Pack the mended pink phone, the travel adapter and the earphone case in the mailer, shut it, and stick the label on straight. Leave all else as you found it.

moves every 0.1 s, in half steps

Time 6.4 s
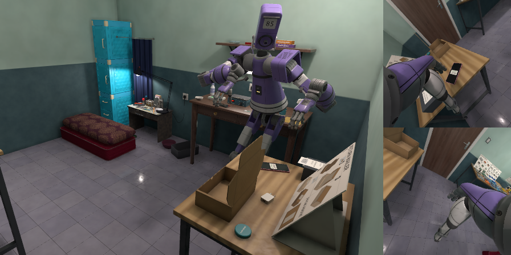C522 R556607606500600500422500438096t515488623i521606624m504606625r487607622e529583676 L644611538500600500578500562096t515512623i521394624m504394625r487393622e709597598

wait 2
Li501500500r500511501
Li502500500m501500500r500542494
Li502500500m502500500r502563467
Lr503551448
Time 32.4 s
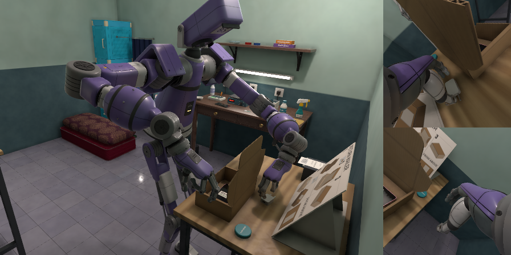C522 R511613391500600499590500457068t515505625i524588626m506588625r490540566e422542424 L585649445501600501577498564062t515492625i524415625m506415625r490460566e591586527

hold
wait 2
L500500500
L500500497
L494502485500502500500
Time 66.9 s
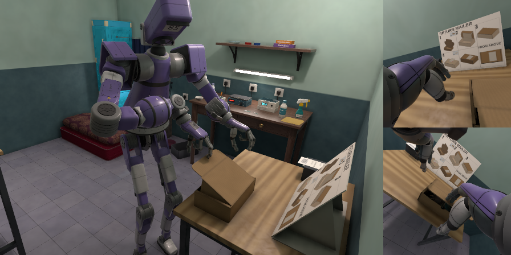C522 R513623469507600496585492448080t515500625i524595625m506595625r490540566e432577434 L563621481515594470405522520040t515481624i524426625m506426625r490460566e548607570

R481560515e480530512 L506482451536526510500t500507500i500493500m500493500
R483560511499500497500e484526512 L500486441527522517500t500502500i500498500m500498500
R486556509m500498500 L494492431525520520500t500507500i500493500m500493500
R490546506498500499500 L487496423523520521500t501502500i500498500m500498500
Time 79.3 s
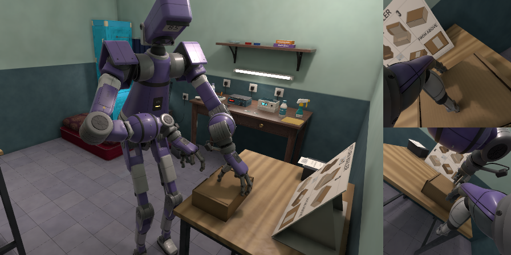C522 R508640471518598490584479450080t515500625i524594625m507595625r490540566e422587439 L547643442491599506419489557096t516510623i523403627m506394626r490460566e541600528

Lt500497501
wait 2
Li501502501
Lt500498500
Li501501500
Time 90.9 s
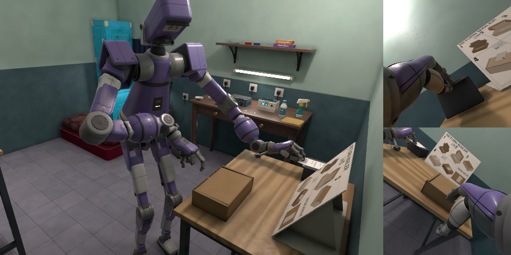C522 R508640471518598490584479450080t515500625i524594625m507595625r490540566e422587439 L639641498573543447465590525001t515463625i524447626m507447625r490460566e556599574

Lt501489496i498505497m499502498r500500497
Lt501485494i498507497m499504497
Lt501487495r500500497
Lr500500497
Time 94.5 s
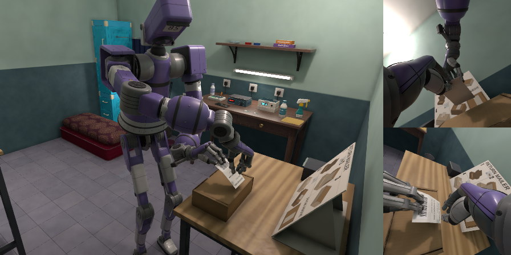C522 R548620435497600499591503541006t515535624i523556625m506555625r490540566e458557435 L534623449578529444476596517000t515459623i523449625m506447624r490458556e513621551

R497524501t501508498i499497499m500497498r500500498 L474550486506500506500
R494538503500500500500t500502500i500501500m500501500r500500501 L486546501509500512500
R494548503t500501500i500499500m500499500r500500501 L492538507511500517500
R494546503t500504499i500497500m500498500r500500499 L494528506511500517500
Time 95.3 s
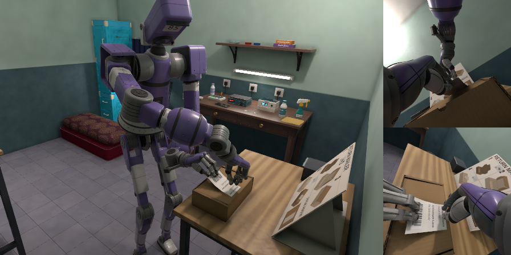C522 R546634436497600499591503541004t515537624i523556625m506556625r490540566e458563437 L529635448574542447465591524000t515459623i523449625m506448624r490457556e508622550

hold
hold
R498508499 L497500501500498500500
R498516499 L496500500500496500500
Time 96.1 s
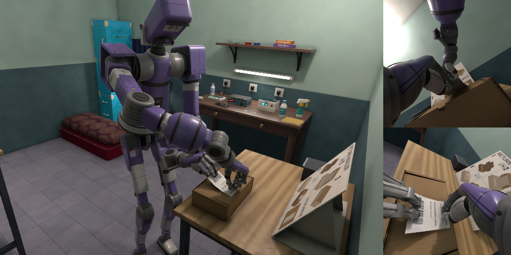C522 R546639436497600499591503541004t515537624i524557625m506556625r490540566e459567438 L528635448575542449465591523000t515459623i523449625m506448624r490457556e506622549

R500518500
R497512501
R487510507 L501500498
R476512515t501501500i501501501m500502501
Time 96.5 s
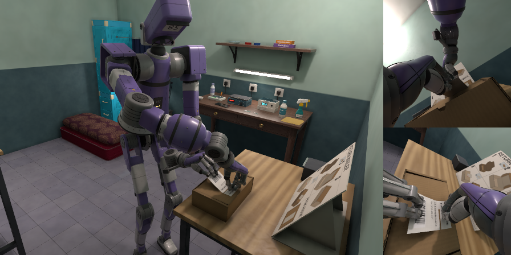C522 R545640437497600499591503541003t514537624i523555624m506555624r490540566e458568438 L529635448575542449465591523000t515459623i523449625m506448624r490457556e507622549

R469512520 L504500497
R469514520 Lt501492498i499505499m500504498
R477518513i501503502m500502502 L505498498t500497499i500502499m500501499
R486522509t502498501 L504496497t500501500i500499500m500499500
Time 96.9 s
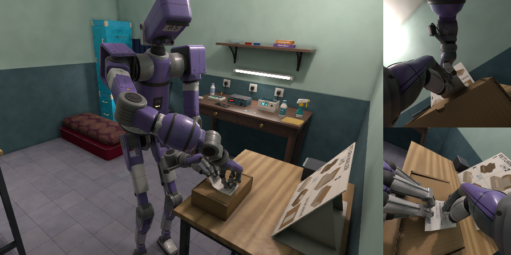C522 R542640439498600498591502541001t514539624i524555625m506556625r490540566e453567436 L529635448575542449465591524000t515460624i523448626m506447625r490457556e507622549

R491526504 L500494500t500501500m500499500
R491526504500498504500t502497501i501504501 L495490502t500502500i500498500m500499500
L490488506t500501500i500497500m500498500
Ri501505501m501503501 L489484508t500503499i500493500m500494500r500501502
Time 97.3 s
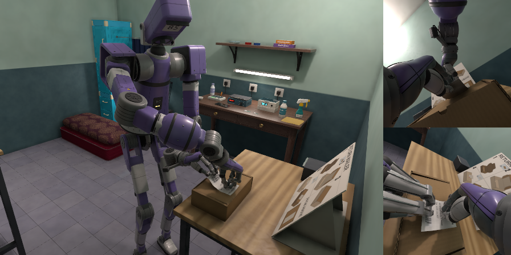C522 R542640439498600498591502541001t514539624i523555625m506555625r490540566e453567436 L528633449575542449465591524006t515467625i523445625m506445625r490457556e506622550

Ri501505501 L486482509t500503499i500493500m500494500r500501505
Rt502496501i501505501 L484478509t500501498r500503507
R492526502t502496501 L480478512t500499499m500497501r500502507
Ri501507502m500505502 L478476511
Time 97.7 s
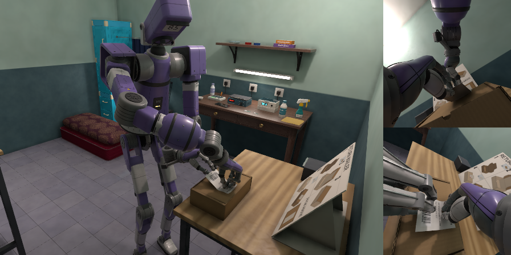C522 R542640440497600499591503541003t517537624i524555624m507555624r490540566e453567436 L526630450575542449465591524021t515476625i523439625m506439625r490460564e506622552

Rt501497501 L482482508t500493498r500500503
Rt499498501i501507503m500505503 Lt500490498
Rt498499501m500505503 Lt500488497
Rt498503499i500503501m500501501 Lt500488497m501500500
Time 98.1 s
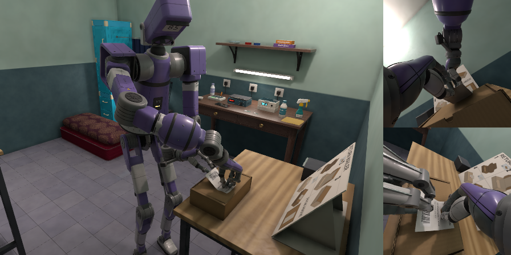C522 R542640440497600499591503541004t518536625i523554625m506555625r490540566e453567436 L525629451575542449465591523020t515474625i523439625m506439625r490460566e506622552

Rt498508498i500500499m500499500r500500497 L492496502t500488497
R494524499t498506498 L493502501t500488497
R494522499i500500501r500500497 L496508500t500489497
R496516500t497504499i500500501r500501498 L498516499
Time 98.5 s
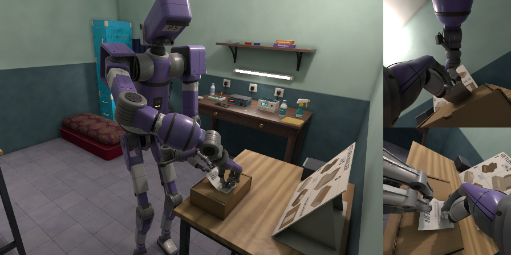C522 R541640440497600498591503541001t518538624i523554624m506554624r490540563e453567436 L524629451575542449465591523011t515465623i523439625m507439625r490460566e505622552

R496508500r500501498 L504522497t500500501
R494498499t499501500m500502501e496490495 L506520497t500505502
R496486498t499499500i501502501e498482495 L504516497
R506476494t499496501i501503501m500502501r500499505 L502510501t500503501
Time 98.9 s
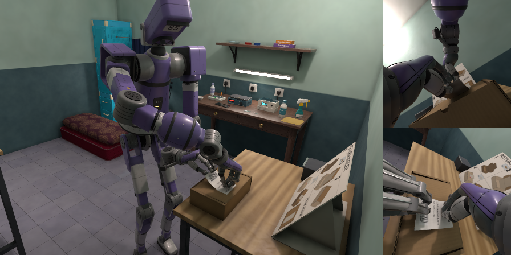C522 R541638439497600498591504541000t515540624i524554625m506555625r490541561e453565435 L525634451575542449465591523012t515466624i523439625m507439625r490460566e505622552

R499500502 L500500500
R495516504 L500496500
hold
hold
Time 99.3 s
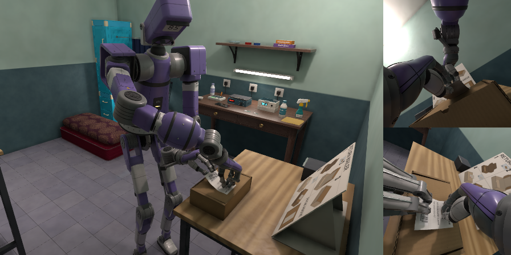C522 R541639440497600498591504541004t515537625i524556626m506556625r490540566e453565435 L525633451575542449465591523013t515467624i523439625m507439625r490460566e505622552

hold
R503498499500502500500
R507496495
R513500489500502500500
R516506488
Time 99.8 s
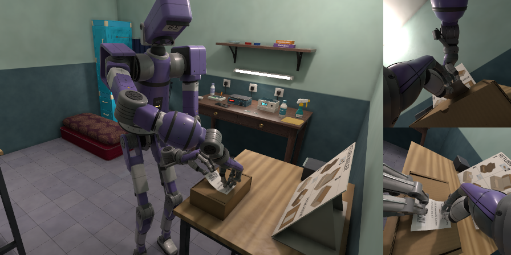C522 R542639438497600498591504540004t515537625i524556626m506556625r490540566e454565435 L525633451575542449465591523013t515467624i523439625m507439625r490460566e505622552

R513512493 L499502502
R506512497 L497504501
R501512498 L494506503
R498514499m500501500 L493508505
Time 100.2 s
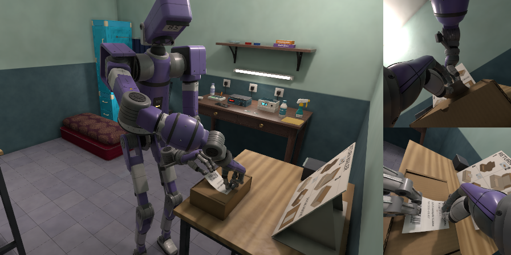C522 R544640438497600499591503540003t515537625i524555625m506555625r490540566e456567437 L525634451575542449465591523013t515467624i523439625m507439625r490460566e505622552

L489508508
L488508509
Ri500503501m500502501 L486506509
Rt501501500 L489504508
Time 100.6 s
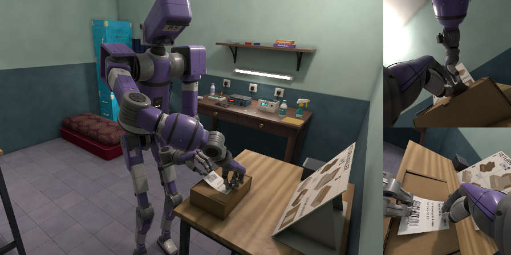C522 R544640438497600499592503540003t515537625i524554625m506556625r490540566e456567437 L522635453575542449465591524013t515467624i523439625m507439625r490460566e504623553

Ri500504501 L493502505
hold
Ri500504501m501502501
hold
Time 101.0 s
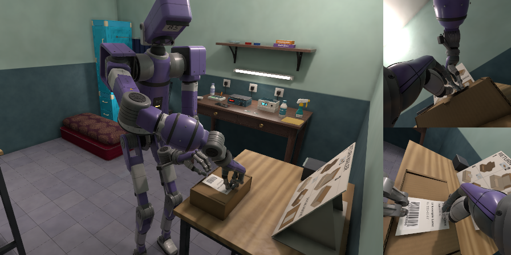C522 R544640438497600499591503540003t515537625i523555625m506556625r490540566e456567437 L521635454575542449465591523013t515467624i523439625m507439625r490460566e503623554

Ri501504501
Rt501500499i501504501
Ri501505501m500502501
L502500496
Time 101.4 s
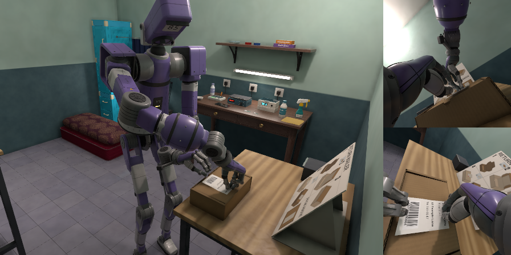C522 R544640438497600498592503540003t516538624i523555624m507556625r490540566e456567437 L521635454575542449465591523013t515467624i523439625m507439625r490460566e503623554

Rt499500500i501505502
hold
Rt499500501m500503502
hold
R489514503i501506502 L492498511
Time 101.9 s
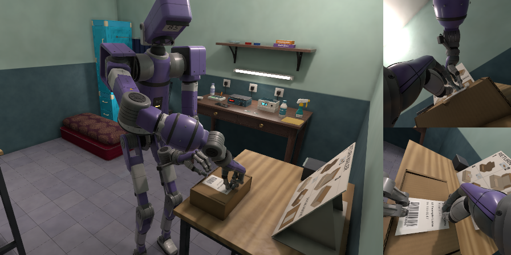C522 R544640438498600498592503540003t515537624i523555625m507556625r490540566e456567437 L521635454575542449465591523013t515467624i523439625m507439625r490460566e503623554

R475514516 L472490535
R460514528 L470482561504504502500t500502500i500497500m500498500
R449514536i502504502 L486476581506510506500
R446514537e459486480 L514476592510516510500t500505500i500495500m500495500
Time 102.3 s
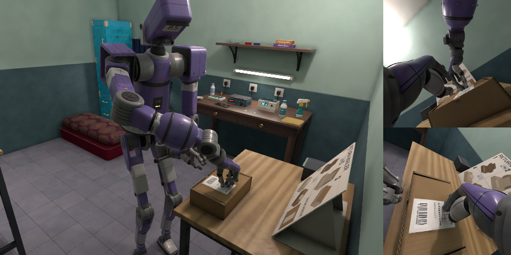C522 R540640441498600498592502540005t515537625i523558626m506557626r490540566e450565434 L517633462573544448464590526015t515468624i523438625m507438625r490460566e504623565

R449514536m500500501e462484482 L534478593513522514500
R449516536i501501501m500499500e466486486 L546480593515524515500t500505500i500496500m500495500
R449514536i501501500m500498499e465488488 L550478593515524515500t500504500i500496500m500496500
R453506532e471486491 L547476591515522515500t500504500i500496500m500496500
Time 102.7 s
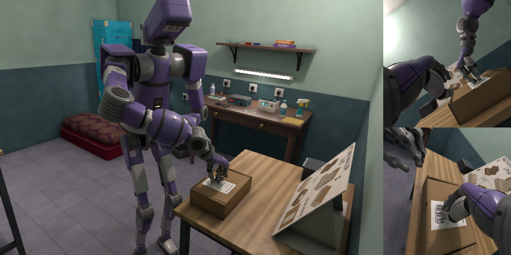C522 R529640448498600498592502540006t515537625i524558627m506557626r490540566e442561430 L524628484558558442460582542027t514474624i523432625m507432625r490460566e519617591

R465490522i501501499 L548478589515522515500t501505500i500495500m500496500
R489480503501492503500t500496500i500505500m500504500 L545478585516522513500m500496500e603394587
R520478484502480501500t500494500i499504499m500505500 L540482574514520512500t500504500i500496500m500496500e597392565
R541486470503468499500t500496500i499502500m500504500 L529488552509514509500t500503500
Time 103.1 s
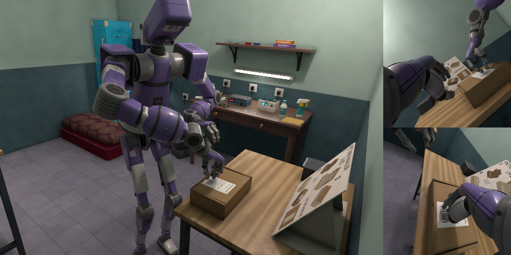C522 R526637450497600498590503543009t515536625i525561626m507559626r490540566e440559430 L531624499544568441461574555036t515478624i523428625m507428625r490460566e539597608

R551494464504462497500t500492500i499505500m500507500 L515496524504506505500
R553494460502460496500t500497500i500502500m500503500
R553496460502460496500t500492500i500507500m500508500
R548500465502464496500t500498500i500502500m500502500 L500502500
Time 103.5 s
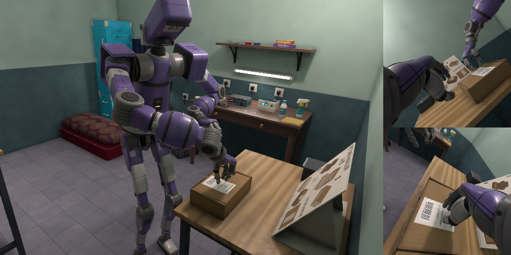C522 R538635442499600500573500568022t515528625i524566626m507566626r490540566e454566436 L534623504539571441461571559040t515481624i523426625m507426625r490460566e543591611

R540510472501476498500t500493500i500506500m500506500
R527514480498488499500t501491500i500508500m500508500
R513508489498496499500
hold
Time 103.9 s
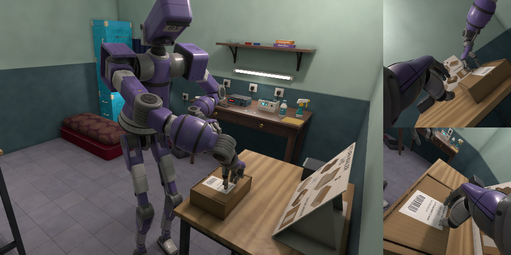C522 R544637438500600501565499576040t515519625i524575626m507575626r490540566e466569443 L534624504539571441461571559040t515481624i523426625m507426625r490460566e543591611

hold
R498502499
hold
hold
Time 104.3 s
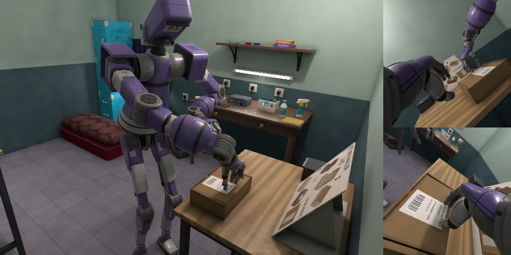C522 R544637438501600501565499576043t515517625i524576626m507576626r490540566e465569443 L534624504539571441461571559040t515481624i523426625m507426625r490460566e543591611

hold
hold
L499500502
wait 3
R504510497
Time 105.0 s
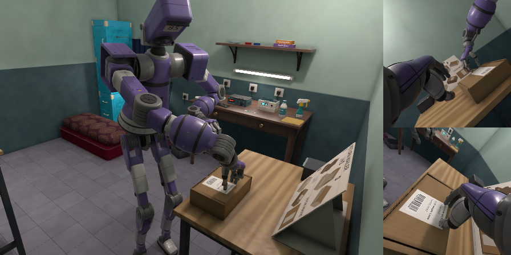C522 R543637437501600501565499576043t515517625i524576626m507576626r490540566e465569443 L534623504539571441461571559040t515481624i523426625m507426625r490460566e543591611

R506518497
R504520500
R503516499
R500516500
